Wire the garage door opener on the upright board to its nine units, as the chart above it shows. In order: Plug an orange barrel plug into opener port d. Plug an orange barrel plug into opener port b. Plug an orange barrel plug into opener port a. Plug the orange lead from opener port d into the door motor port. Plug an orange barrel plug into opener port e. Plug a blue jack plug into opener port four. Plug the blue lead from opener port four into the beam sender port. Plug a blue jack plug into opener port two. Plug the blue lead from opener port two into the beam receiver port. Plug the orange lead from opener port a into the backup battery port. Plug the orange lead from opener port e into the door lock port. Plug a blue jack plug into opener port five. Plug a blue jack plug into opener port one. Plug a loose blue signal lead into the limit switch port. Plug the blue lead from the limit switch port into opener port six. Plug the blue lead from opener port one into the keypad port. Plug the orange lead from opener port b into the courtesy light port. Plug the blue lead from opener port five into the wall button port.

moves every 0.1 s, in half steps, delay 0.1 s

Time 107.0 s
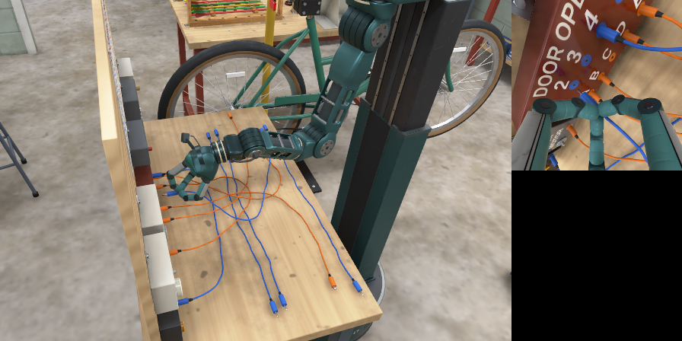C541 R455702457440578483575562522001t500494634i509505637m491505637e554690506

hold
hold
hold
R490500498
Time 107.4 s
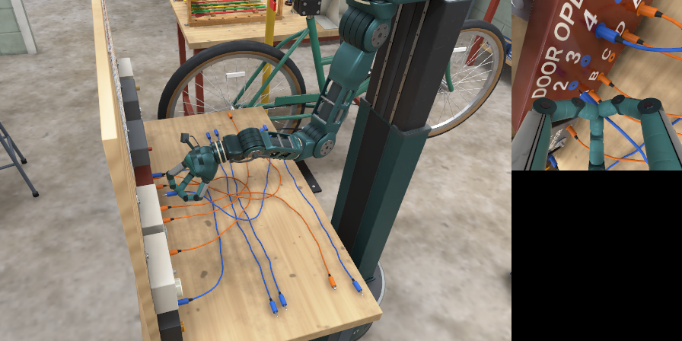C541 R455702457440578483575563522001t500494634i509505637m491505637e554690506

R482500495499498503500
R484502494
R492506493
R496508491
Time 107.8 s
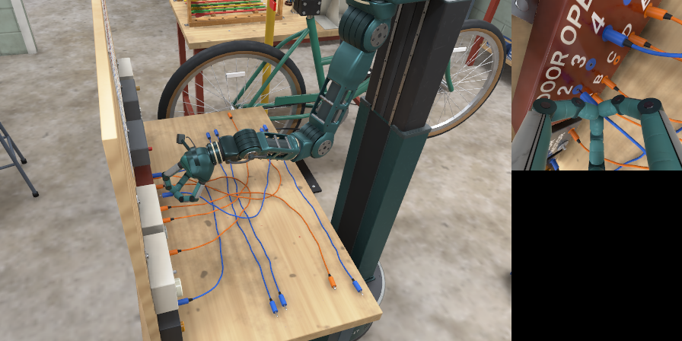C541 R452702456439577482574563522001t500494634i509505637m491505637e552690506

R494506492
R493502495
R489500496
R483498497
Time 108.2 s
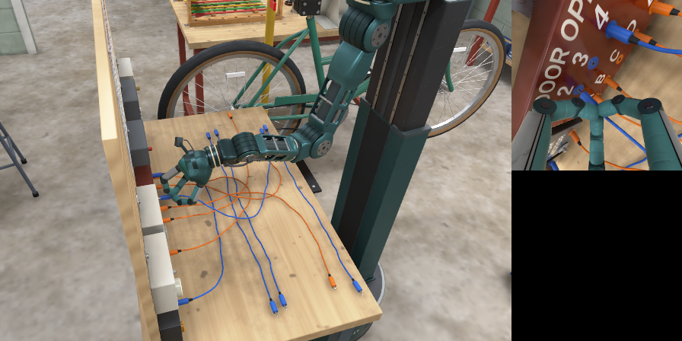C541 R451703454439577482574563522001t500494634i509505637m491505637e551689505

R476498496i488493491m511494491
R475500494t500506497i487492490m512493490
R472498493t500506496i486492488m514492488
R475500494
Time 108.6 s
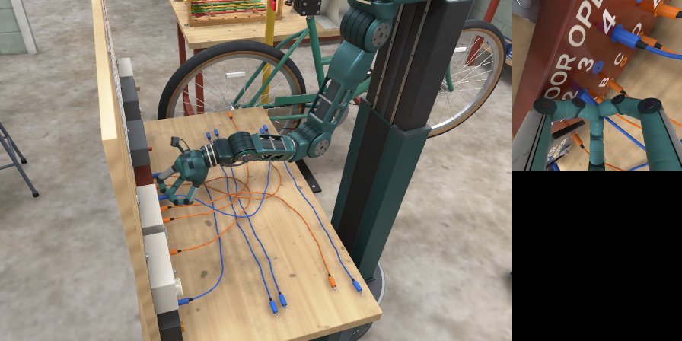C541 R448702454439577482574563522001t500495634i509505637m491505637e549688503

hold
R492500497m514492489
R500500500
R505500502
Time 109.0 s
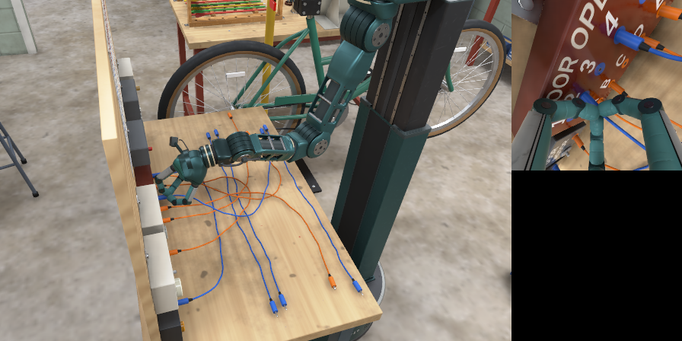C541 R448703454439577482574563522001t500495633i509505637m491505637e548688503

R511500504
R511500504
Ri485492488
Rt500507496
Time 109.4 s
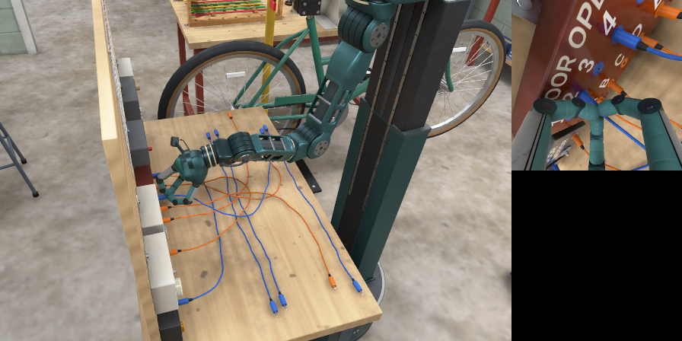C541 R448703454439577482574564522001t500495634i509505637m491505637e549689504

hold
hold
Rt500503497i490494491m509495491
Rt500495500i499499496m501499496
Rt500490502i505503499m495503499
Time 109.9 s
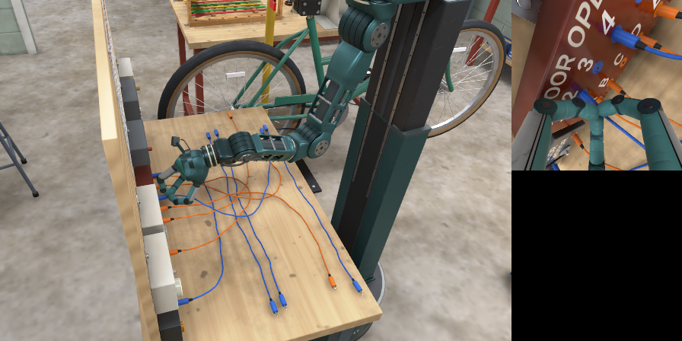C541 R449703454439577482574564522000t500494634i508505638m491505637e549689504

Rt500490503i506504500m494503500
Rt500494502i506504501
Ri503502500
Ri501500500
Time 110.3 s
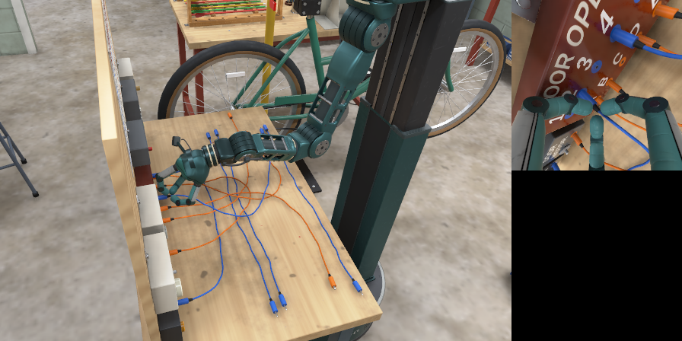C541 R449703454439577482574564522015t500484637i514508637m486508637e550689504

hold
hold
R503498501
R506494504501500502500
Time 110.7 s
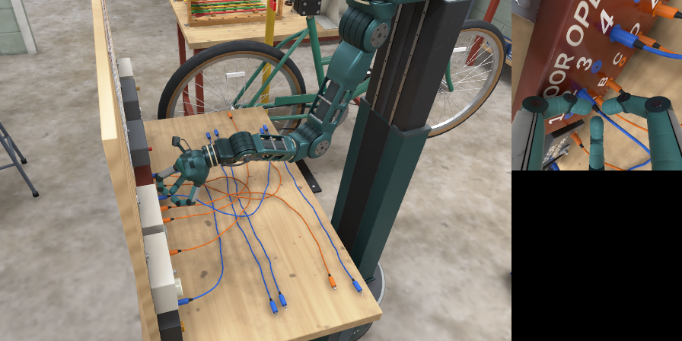C541 R449703454439577482574564522016t500484637i514508637m485508637e550689504

R513490509500502504500m501500500
R516482519499504507500
R512470530499506512500
R504456545498508519500
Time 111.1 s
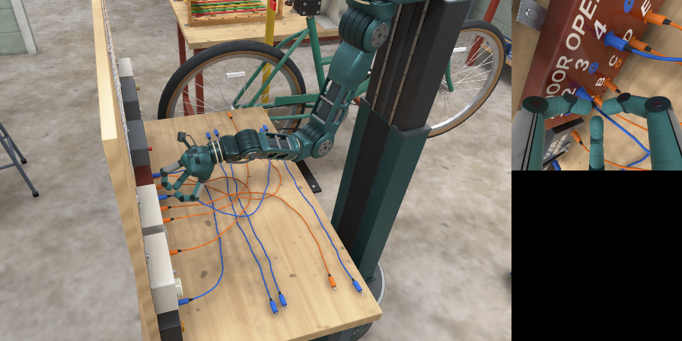C541 R452699457436575483572567520016t500484637i514508637m486508637e552690506

R497446555497510526500
R495436563498512532500
R493430568499512536500
R495428567502510537500
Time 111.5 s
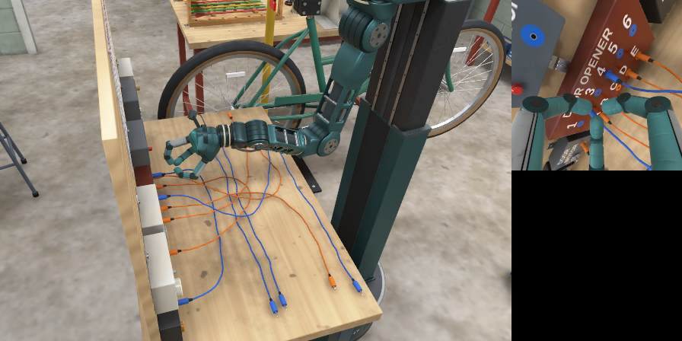C541 R451686470420559487557581514016t500484637i514508637m486508637e558692511

R498428565504510536500
R503428561508508536500
R508428558511506537500
R514432553515504535500
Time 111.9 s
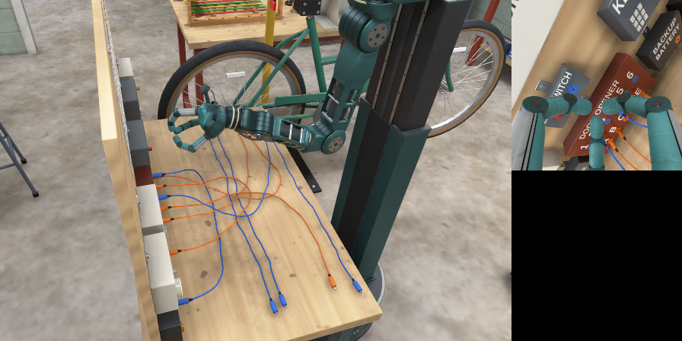C541 R450669484407535494534593515016t500484637i514508637m486508637e563693515

R518436547518502533500
R520440541522500532500
R525448537525498528500
R526460530527496523500
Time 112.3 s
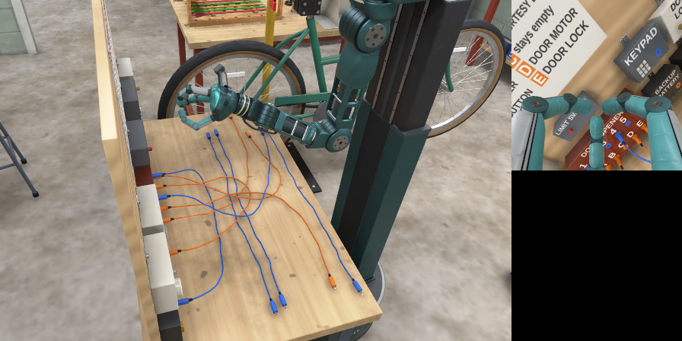C541 R454655494401512498511595528016t500484637i514508637m486508637e569694519

R527470523530496517500
R524484517534496510500
R523498516536494505500
R520516515538496500500
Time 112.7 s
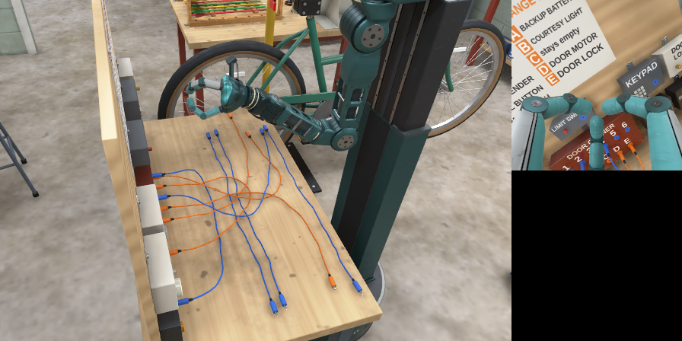C541 R460650499400501496499587550016t500484637i514508637m486508637e575694521

R517528516537498493500
R516538519534498488500
R515548522532498484500
R515556526530502479500
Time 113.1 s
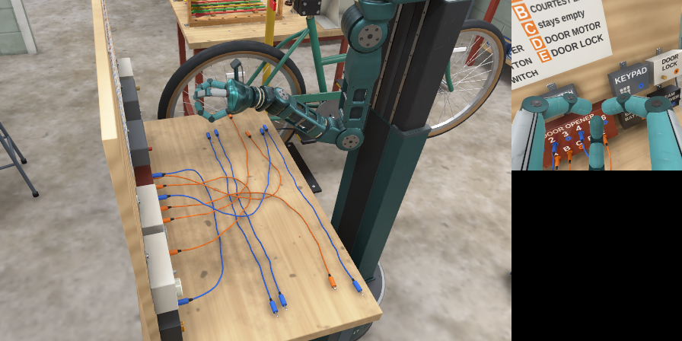C541 R464657503400508495502570572016t500484637i514508637m486508637e580694522

R516560532528504475500
R516564539527504474500
R517564540525506473500
R521566543521508470500
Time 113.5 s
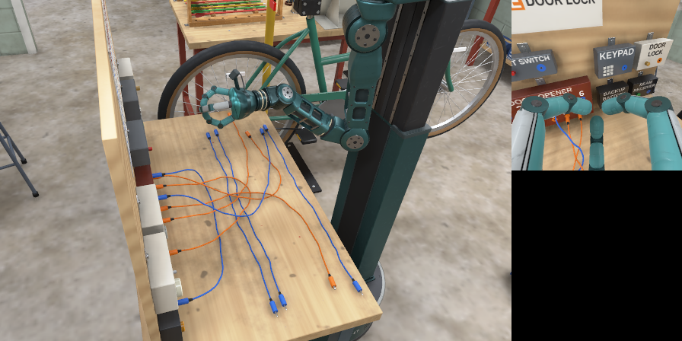C541 R467671511404526501515551585016t500484637i514508637m486508637e585694521

R525566548520510468500
R530564552518512469500
R534564552516514468500
R539564552515516466500
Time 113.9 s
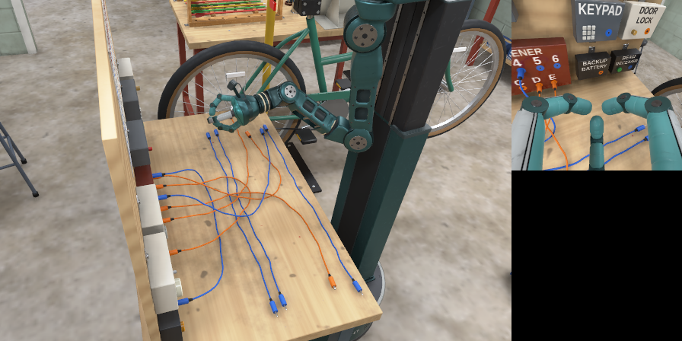C541 R474686522413547513531533589016t500484637i514508637m486508637e588693519

R542560555513516467500
R545556556511516468500
R548554554511518468500
R555552554509520467500
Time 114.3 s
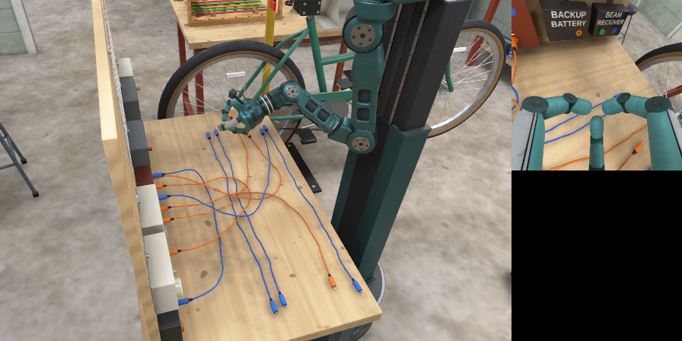C541 R484700534429564528547514587016t500484637i514508637m486508637e591693517

R559548554507520468500
R562546550507522468500
R564544549507522468500
R567540547506522471500
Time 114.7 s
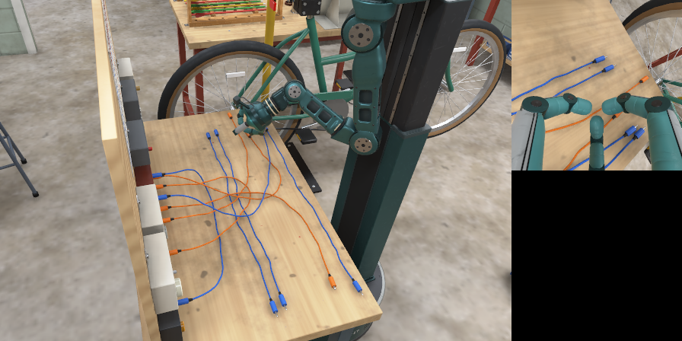C541 R497711546451577542562496579016t500484637i514508637m486508637e593692514

R570536544504524471500
R570534539504524471500
R567532537503522474500
R552526530501518479500
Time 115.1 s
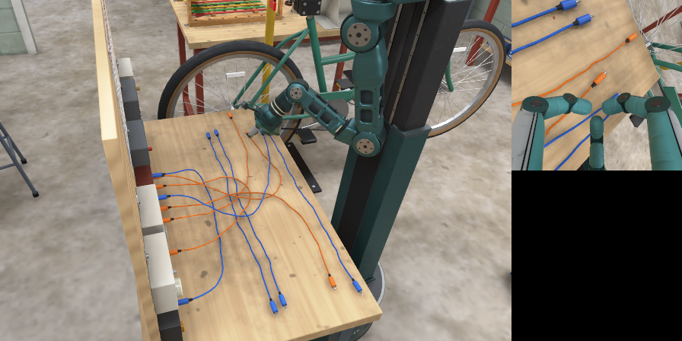C541 R513719556476583551572480567016t500484637i514508637m486508637e595691512

R534520524502512486500
R517512512
R506504504501502497500
R500500500
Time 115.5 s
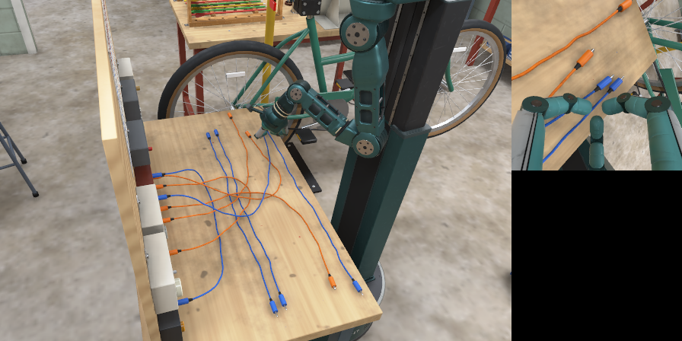C541 R520723561487584553574473561016t500484637i514508637m486508637e595691510

hold
hold
hold
R490510520
R482522537500502500500
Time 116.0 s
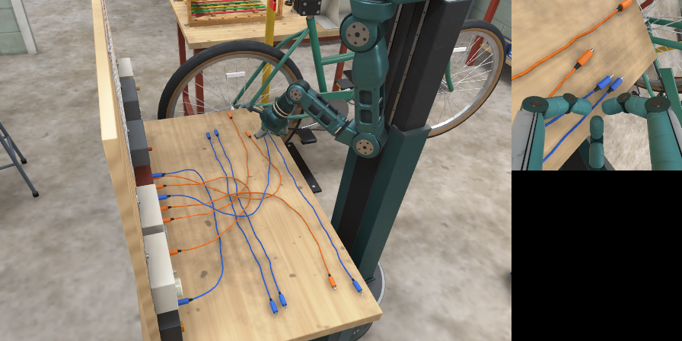C541 R520723561488584553574472561016t500484637i514508637m486508637e595691510

R482528537
R487530528501502502500
R492526515
R498520505500500500500t500503500i498499500m503498500
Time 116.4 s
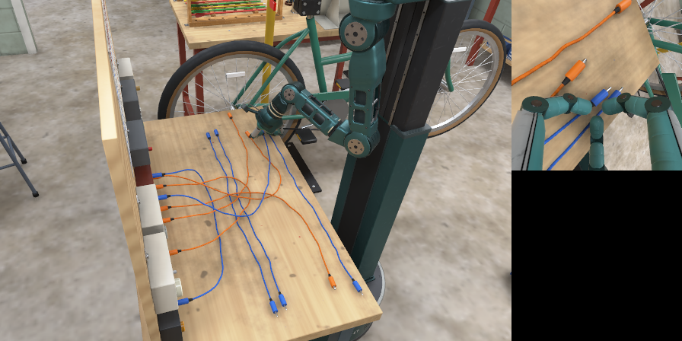C541 R517729568488584553575473560016t500484637i514508637m486508637e589693511

R501514502t500505500i496497500m505497500
R500508500t500505500
Rt500505500i495497500m505497500
R498504501t500500499i499499499m501499499
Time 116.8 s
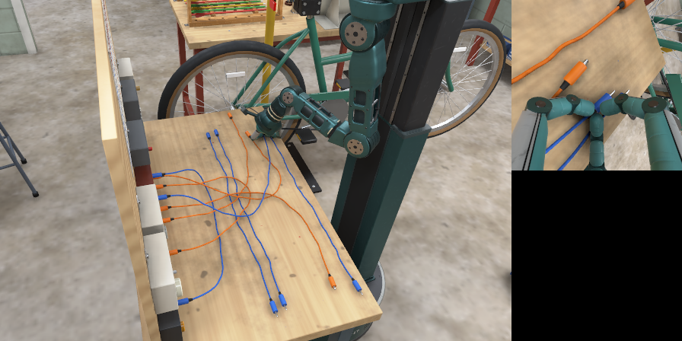C541 R516732569488584553575473560008t500488637i511507637m490506637e589693511

R498506501t500504496i494497496m506496495
Rt500508494i490494493m511494491
Ri491495495m510494493
hold
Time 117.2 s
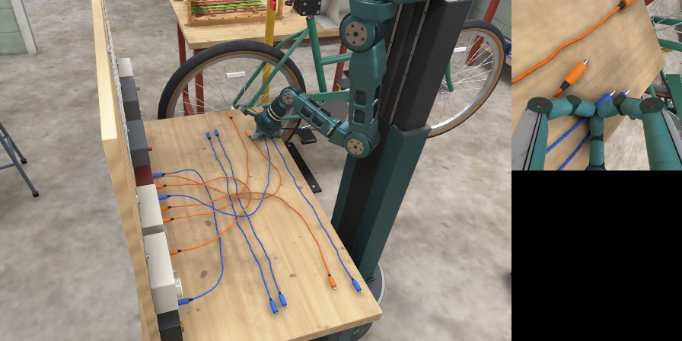C541 R516732569488584553575473560004t500488637i508504634m490506637e589693511

R500498500i495497497m510494492
R499492498t500508495m511494492
R500484496t500508494i494496495m512493491
R500474491t500507495i495497497m510494492
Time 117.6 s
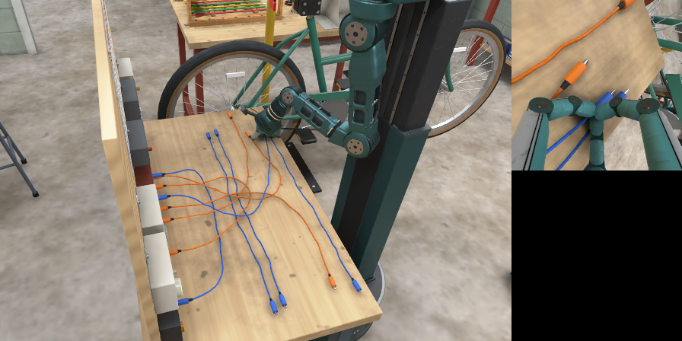C541 R516732569488584553575473560001t500490636i505503633m491505637e589693511

R503466488
R504462485
R503466488
R503476492
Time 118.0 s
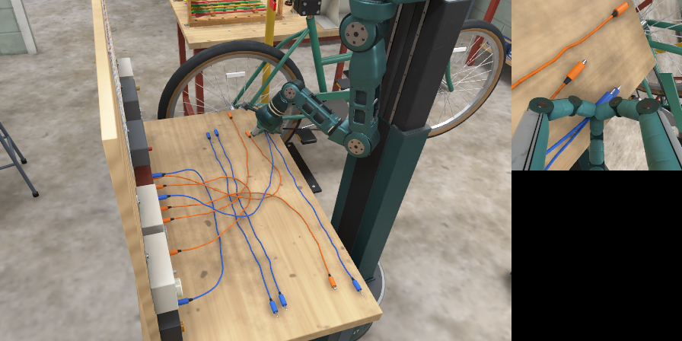C541 R517725566488584553575473560001t500490636i505503633m491505637e589693512

R500488496
R499496498
hold
hold
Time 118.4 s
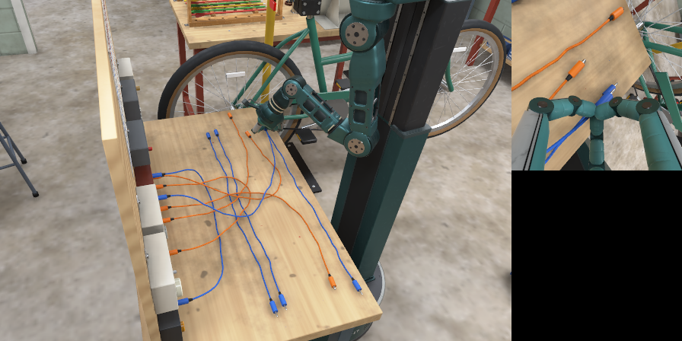C541 R517721565488584553575473560001t500490636i505503633m491505637e589693512

R485494510505492497500
R469490519511484495500
R453494527513478494500
R443498534516472492500
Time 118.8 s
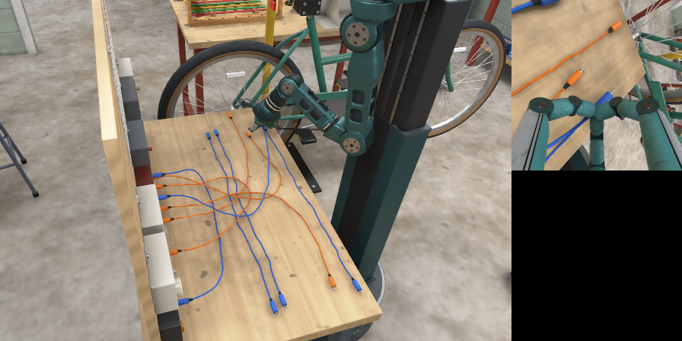C541 R513720568486581557570468564001t500490636i505503633m491505637e586693514

R439500534518470491500
R436502529519468493500t500508495i494497496m511494492
R434502525517468494500t500507495m510494492
R433502526516468492500t500508495m511494492
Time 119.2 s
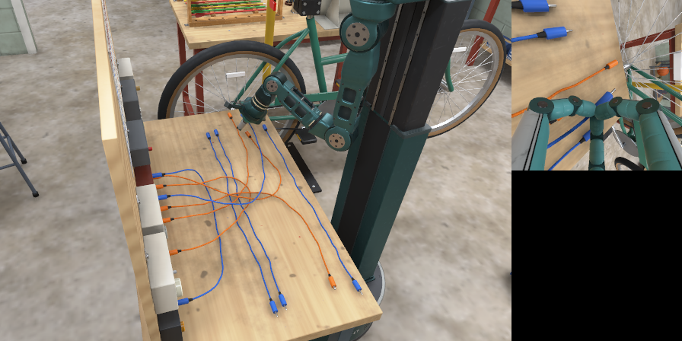C541 R498720575476574563551455573001t500490637i505503633m491505637e576694521

R432500524516468492500t500509494i493496495m512493490
R432500520516468492500t500508495i494497496m511494492
R430500516516468492500
R431500513516468492500t500509494i493496495m512493491
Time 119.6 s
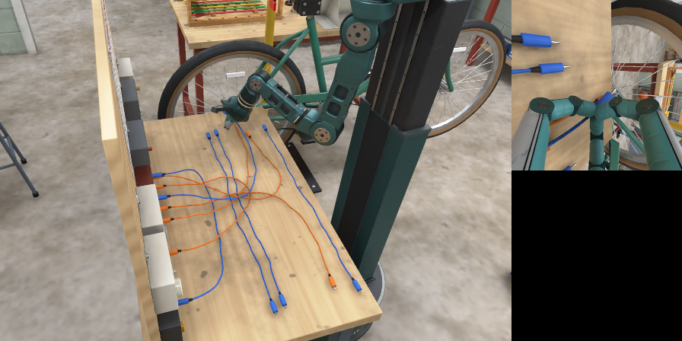C541 R483720580465568565530442576001t500490637i505503634m491505637e565694527

R429498510514466493500i494496495
R428496508514466493500i492496494m513493490
R429496505514466493500i494496495m512493491
R430498503514466493500
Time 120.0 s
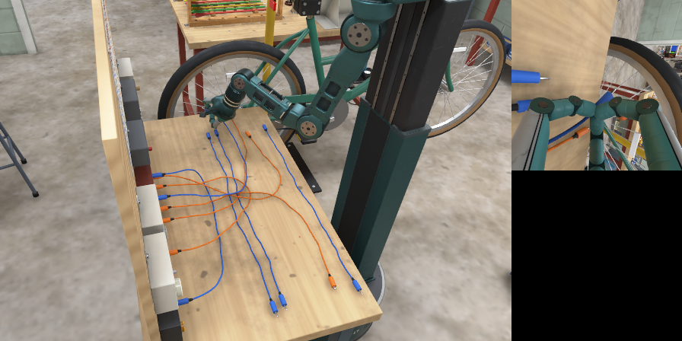C541 R466720582452562562507432573001t500490637i505503634m491505637e554691531

R430496498514466493500t500508494m511494491
R431494495513466494500t500509494m512493491
R432494493512468492500t500510493i492496494m513493489
R433496490512466492500t500509494i493496495m512493491
